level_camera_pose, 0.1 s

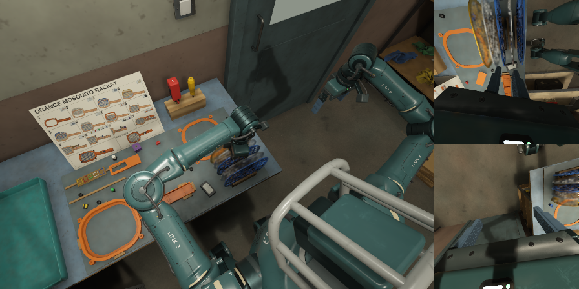R 418 664 511, 0 100 0, -87 0 -48, 110. L 77 726 341, -5 100 2, 17 2 -98, 24. Base. Camera 989, 3 89 46, 100 -3 0
R604666378500600500413500452110 L519681335495600502517502402024 B500500500

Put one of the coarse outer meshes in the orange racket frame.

L527684337496600502533504406024
